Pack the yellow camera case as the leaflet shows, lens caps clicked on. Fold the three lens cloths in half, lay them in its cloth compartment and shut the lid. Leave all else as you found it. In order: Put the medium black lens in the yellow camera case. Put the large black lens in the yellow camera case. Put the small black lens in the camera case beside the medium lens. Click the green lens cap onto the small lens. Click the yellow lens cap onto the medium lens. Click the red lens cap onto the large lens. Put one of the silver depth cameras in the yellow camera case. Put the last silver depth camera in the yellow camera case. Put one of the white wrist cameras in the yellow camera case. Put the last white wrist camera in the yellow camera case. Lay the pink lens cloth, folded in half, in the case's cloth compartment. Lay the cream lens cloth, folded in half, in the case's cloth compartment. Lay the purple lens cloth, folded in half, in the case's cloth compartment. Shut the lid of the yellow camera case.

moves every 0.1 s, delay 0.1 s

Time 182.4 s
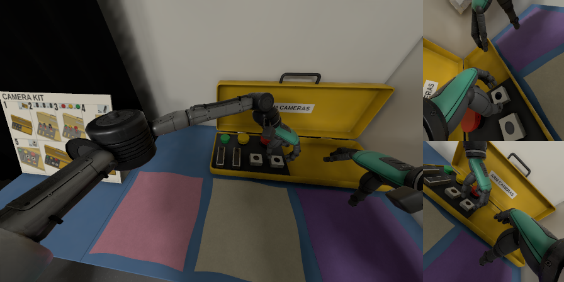C543 R583584300497598520497479598096t515488623i521606624m504606625r487607622l472604602e591595202 L555593330501600500401501514045t515483625i524424625m507424625r490459563l478460556e457542299 E508530

L500485500r500500502
Ll500500502
L500498500r500500501
hold
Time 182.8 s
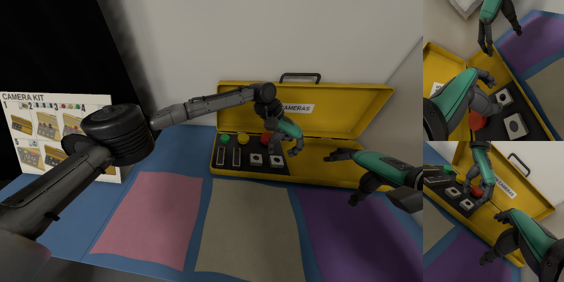C543 R583584300497598521497479598096t515488623i521606624m504606625r487607622l472604602e591595202 L555588330501600500401502514045t515483625i523423625m507423625r490460565l478461558e457541299 E508530

Ll501500501
B499503500
B497512500
B493524500
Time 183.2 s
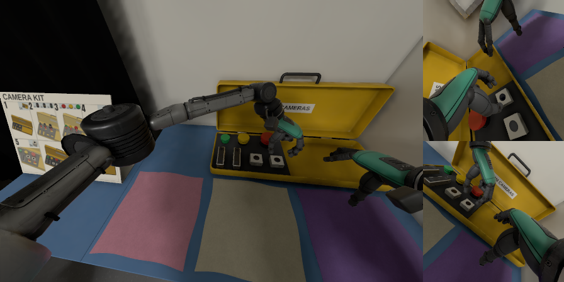C543 R582585300497598520497479598096t515488623i521606624m504606625r487607622l472604602e590595202 L555589330501600499401501514045t515483625i523423625m507423625r490460566l479461559e456540299 E508530

B490536499
B487545499
B486550499
B485552500
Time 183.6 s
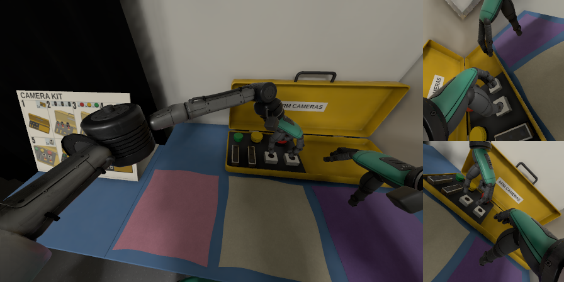C543 R583584300497598520497479598096t515488623i521606624m504606625r487607622l472604602e591595202 L555588330501600499401501514045t515483625i523423625m507423625r490460566l479461559e457540299 E508530

B486550499
B487544499
B490536500
B493525500
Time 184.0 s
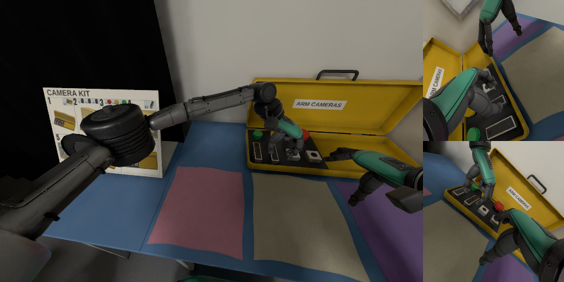C543 R583584300497598521497479598096t515488623i521606624m504606625r487607622l472604602e594595202 L555588330502600500401502513045t515483625i523423625m507423625r490460566l479461559e460541300 E508530

B497512500
hold
hold
hold
